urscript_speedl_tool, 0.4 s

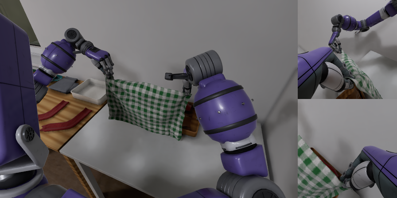R 134 342 487, 3 98 21, 16 -21 96, 0, tips 13 40 125, 23 48 125, 5 49 125, -10 43 55. L -191 339 624, 38 91 -14, -76 40 51, 0, tips 15 -40 125, 23 -49 125, 8 -49 126, -10 -43 56. Base. Camera 1468, -2 61 79, 100 3 0

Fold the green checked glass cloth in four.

speedl(in_tool([-0.013, 0.023, 0.050, 0.00, 0.00, 0.00]), a=5) # right
rq_move(255) # right
set_thumb([0.000, 0.000, 0.000]) # right
set_index([0.000, 0.000, 0.000]) # right
set_middle([0.000, 0.000, 0.000]) # right
set_ring([0.000, 0.000, 0.000]) # right
speedl(in_tool([-0.039, 0.027, 0.043, -0.08, -0.10, -0.03]), a=5) # left
rq_move(255) # left
set_thumb([0.000, 0.000, 0.000]) # left
set_index([0.000, 0.000, 0.000]) # left
set_middle([0.000, 0.000, 0.000]) # left
set_ring([0.000, 0.000, 0.000]) # left
set_base([0.000, 0.000, 0.000])
